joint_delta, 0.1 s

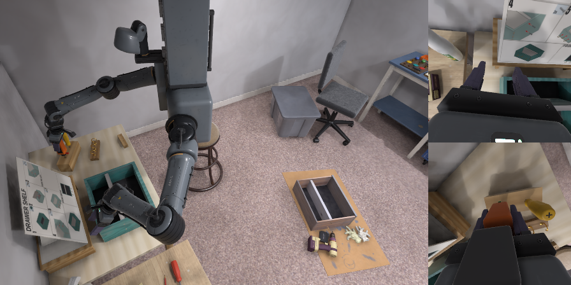R joints 81 3 -116 23 -58 12 125, 721 -204 1054, 25 -3 -97, -11 -99 0, 46. L joints 81 79 -109 130 -39 -50 -49, 451 362 1116, 63 13 -77, 21 -98 0, 60. Torso joints 785. Base. Camera 94 968 2222, -16 -67 -72, -98 18 5

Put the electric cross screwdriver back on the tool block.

R500500500500499501500518 B500500500
